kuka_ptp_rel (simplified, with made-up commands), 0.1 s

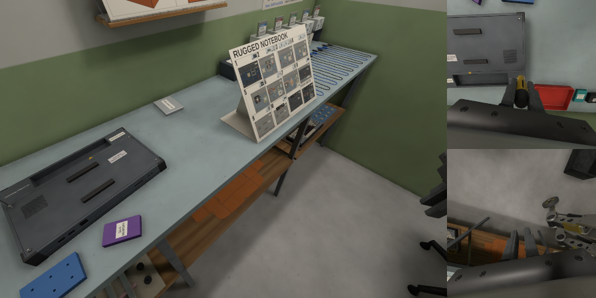R joints 80 103 -80 130 -89 88 -44, 270 -399 977, 0 0 -100, -95 31 -1, 13. L joints 76 94 -68 102 -87 98 -138, 335 496 1023, 0 0 -100, -55 84 0, 21. Torso joints 428. Base. Camera 120 -2 1302, 69 -2 -72, -3 -100 0

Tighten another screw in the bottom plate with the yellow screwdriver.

L: PTP_REL {A1 -0.59, A2 -0.16, A3 0.53, A4 -0.06, A5 -0.04, A6 0.00, A7 11.87}
L: GRIP(0.0)
